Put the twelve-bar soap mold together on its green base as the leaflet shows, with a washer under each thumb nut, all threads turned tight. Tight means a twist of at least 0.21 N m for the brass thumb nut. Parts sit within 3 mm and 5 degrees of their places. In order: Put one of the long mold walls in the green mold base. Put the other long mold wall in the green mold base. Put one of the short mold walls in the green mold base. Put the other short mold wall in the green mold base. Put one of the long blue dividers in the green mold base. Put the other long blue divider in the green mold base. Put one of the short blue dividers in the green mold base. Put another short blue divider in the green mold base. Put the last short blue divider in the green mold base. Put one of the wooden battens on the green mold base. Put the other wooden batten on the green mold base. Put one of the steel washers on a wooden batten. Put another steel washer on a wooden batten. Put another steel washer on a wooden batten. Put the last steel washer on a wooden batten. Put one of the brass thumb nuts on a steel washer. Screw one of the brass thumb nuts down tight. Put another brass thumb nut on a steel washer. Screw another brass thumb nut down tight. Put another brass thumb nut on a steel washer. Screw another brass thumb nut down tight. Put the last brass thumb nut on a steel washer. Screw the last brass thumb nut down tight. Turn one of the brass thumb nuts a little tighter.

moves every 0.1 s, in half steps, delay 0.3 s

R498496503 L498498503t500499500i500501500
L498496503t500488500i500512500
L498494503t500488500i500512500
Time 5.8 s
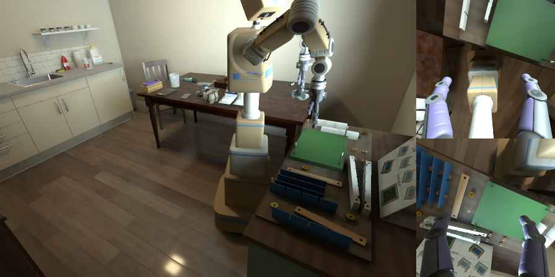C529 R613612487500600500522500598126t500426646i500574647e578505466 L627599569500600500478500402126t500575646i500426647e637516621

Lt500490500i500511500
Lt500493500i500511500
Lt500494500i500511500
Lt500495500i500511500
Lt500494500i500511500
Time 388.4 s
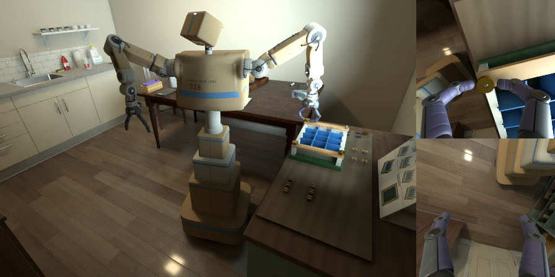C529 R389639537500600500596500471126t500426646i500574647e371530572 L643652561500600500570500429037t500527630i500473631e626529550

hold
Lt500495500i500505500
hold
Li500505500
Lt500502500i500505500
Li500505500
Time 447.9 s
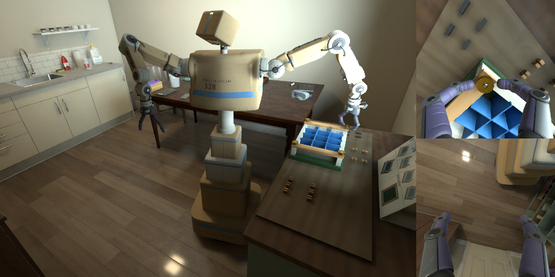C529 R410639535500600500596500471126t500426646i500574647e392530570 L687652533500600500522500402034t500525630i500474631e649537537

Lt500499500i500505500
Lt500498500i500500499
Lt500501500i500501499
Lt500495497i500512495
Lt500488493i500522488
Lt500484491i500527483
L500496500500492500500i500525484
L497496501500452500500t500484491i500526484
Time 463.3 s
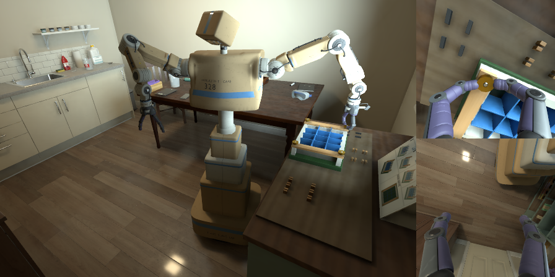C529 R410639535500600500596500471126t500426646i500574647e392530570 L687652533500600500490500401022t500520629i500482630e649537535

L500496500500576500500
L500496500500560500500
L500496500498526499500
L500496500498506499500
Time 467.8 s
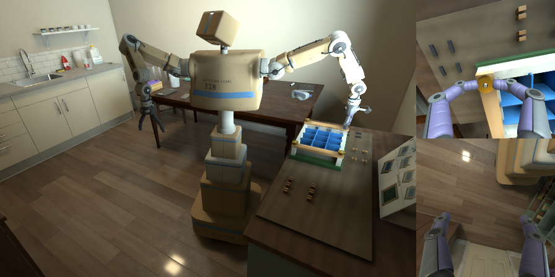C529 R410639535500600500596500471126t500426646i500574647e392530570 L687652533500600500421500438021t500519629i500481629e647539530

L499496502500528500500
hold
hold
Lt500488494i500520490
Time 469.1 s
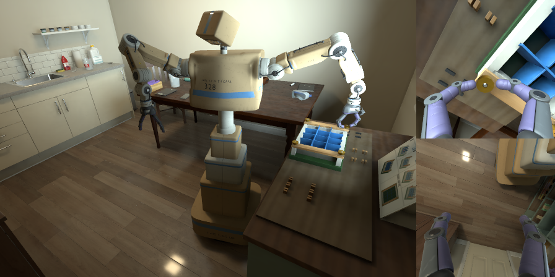C529 R410639535500600500596500471126t500426646i500574647e392530570 L687652533500600500401500485038t500528630i500474630e647540527

Li500501500
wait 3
L499492502
L499476502
L497456505500494500500
L484446520500462500500
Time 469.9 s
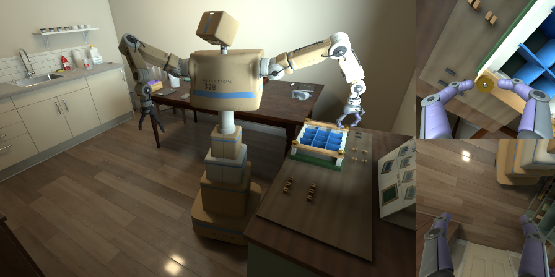C529 R410639535500600500596500471126t500426646i500574647e392530570 L687651533500600500401500485039t500528630i500472630e647540527

L467452538500428500500
L457488548500406500500
L456524550500400500500
L462536545499412502500
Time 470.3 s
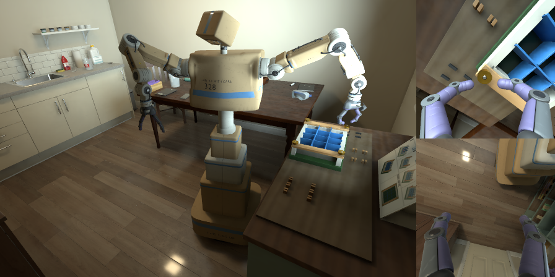C529 R410639535500600500596500471126t500426646i500574647e392530570 L685643535500600500406500467039t500528630i500473630e643531529

L471532536499430502500
L484516520502462501500
L493502507502486501500
hold
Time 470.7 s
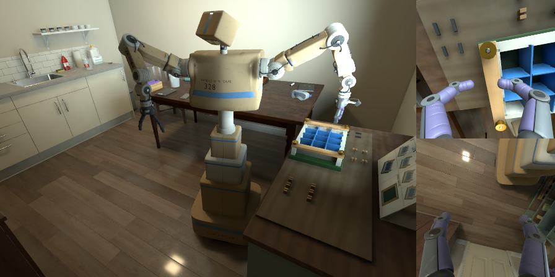C529 R410639535500600500596500471126t500426646i500574647e392530570 L677647545500600499446499416039t500528630i500473630e645531534

hold
B500499500
B502490500
B505476500
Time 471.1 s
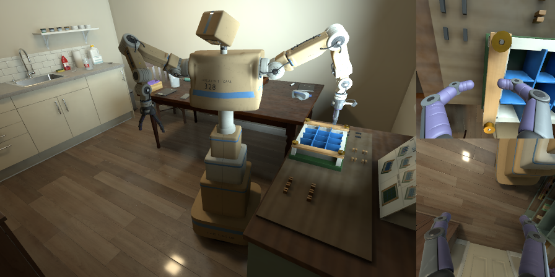C529 R410639535500600500596500471126t500426646i500574647e392530570 L675649546500600500456500410039t500528630i500473630e645531534

L493494503499500497500 B508463500
B510457500
B510460500
B507472500
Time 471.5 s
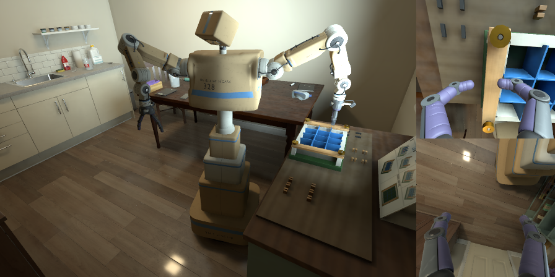C529 R404639535500600500596500471126t500426646i500574647e383530571 L669649546499600500456500410039t500528630i500473630e636531535

L509504501
hold
hold
hold
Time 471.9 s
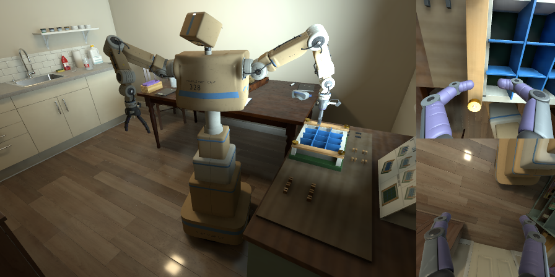C529 R387640536501600500596499471126t500426646i500574647e371530571 L653648547501600500456500410039t500528630i500473630e624532536

hold
hold
hold
hold
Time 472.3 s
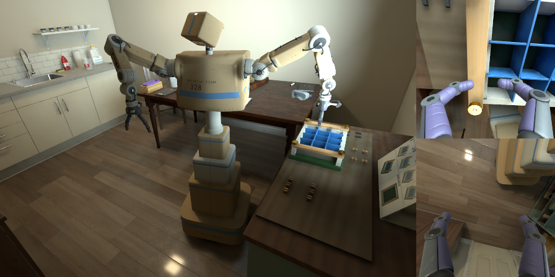C529 R389639536500600500596500471126t500426646i500574647e371530571 L655649547500600500456500410039t500528630i500473630e624531535

L492492512500480500500
L481486521500458500500
L471482531500436500500
L467482538500426500500
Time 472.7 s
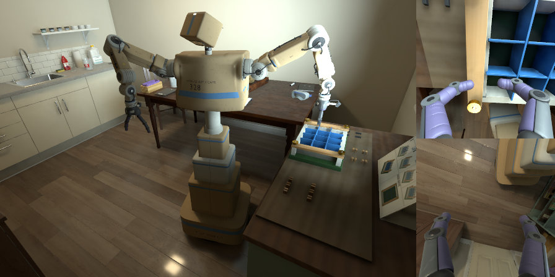C529 R389639536500600500596500471126t500426646i500574647e371530571 L654649548500600500457500410039t500528630i500473630e624531536

L466484542500418500500
L469490539499422502500
L472492534499432502500
L476492527502446501500
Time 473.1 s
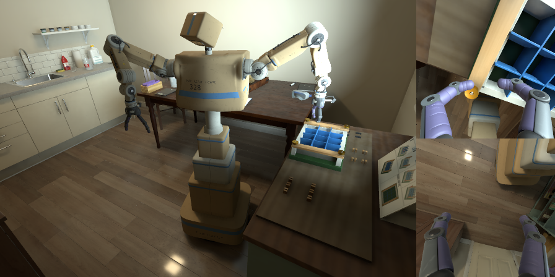C529 R389639536500600500596500471126t500426646i500574647e371530571 L648646554501600500503500400039t500528630i500473630e622526540

L487494515502470501500
hold
hold
L499498502500500500500
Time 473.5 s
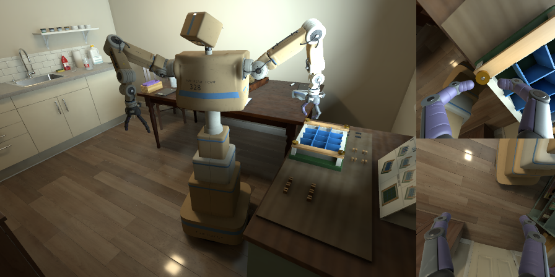C529 R389639536500600500596500471126t500426646i500574647e371530571 L643644560500600500547500412039t500528630i500473630e622524544

hold
L501500503
L501512503
L499522502
L499524502
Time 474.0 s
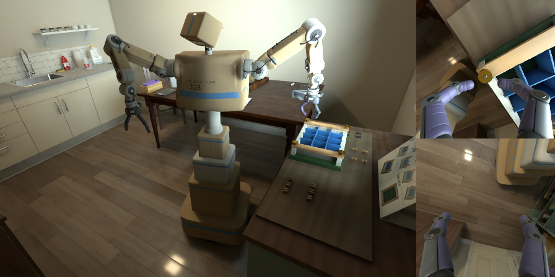C529 R389639536500600500596500471126t500426646i500574647e371530571 L643644560500600500549500413039t500528630i500473630e622524544

L501520503
L501516503
L499514502
L499508502
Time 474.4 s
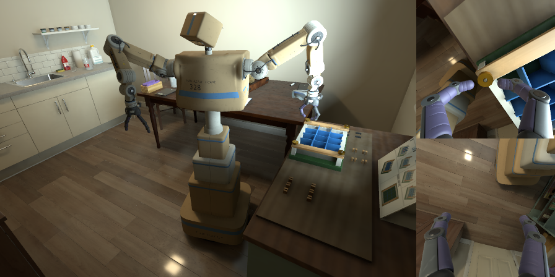C529 R389639536500600500596500471126t500426646i500574647e371530571 L643649560500600500549500413039t500528630i500473630e625528544

L499502502
hold
hold
L499498502498466499500t500499500i500502500
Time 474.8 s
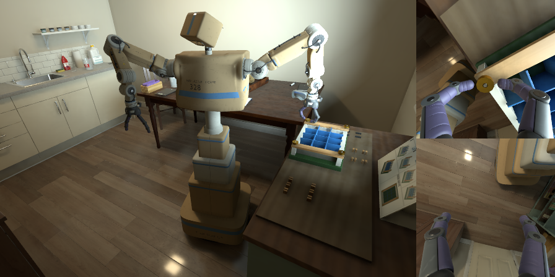C529 R389639536500600500596500471126t500426646i500574647e371530571 L643652560500600500549500413039t500528630i500473630e626530544

L499498502500436500500t500496498i500506498
L501496503500450500500t500498499i500502499
L501496503t500500501i500499501
L499498502t500501501
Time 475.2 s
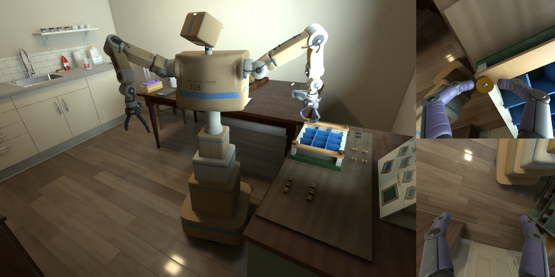C529 R389639536500600500596500471126t500426646i500574647e371530571 L643652560500600500567500426035t500527630i500475630e626530545

L499498502500500500500
hold
hold
Lt500494500i500505500
hold
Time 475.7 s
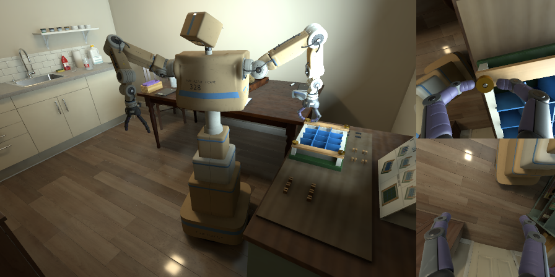C529 R389639536500600500596500471126t500426646i500574647e371530571 L643652560500600500573500432036t500526630i500474631e626530546

Li500505500
Lt500498500i500505500
Lt500501499i500505498
Lt500494496i500515492
Lt500487492i500523485
Lt500485492i500525484
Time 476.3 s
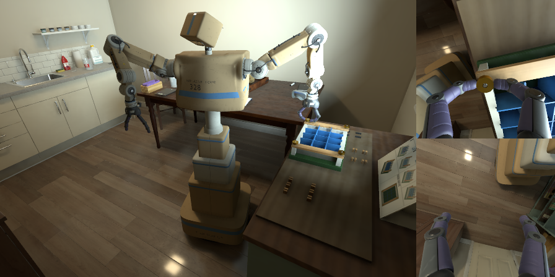C529 R389639536500600500596500471126t500426646i500574647e371530571 L643652560500600500573500432025t500521630i500479631e626530546

L500496500500492500500t500484492i500526484
L499496502500452500500
L499496502500408500500
L501496503500386500500
L501496503500390500500
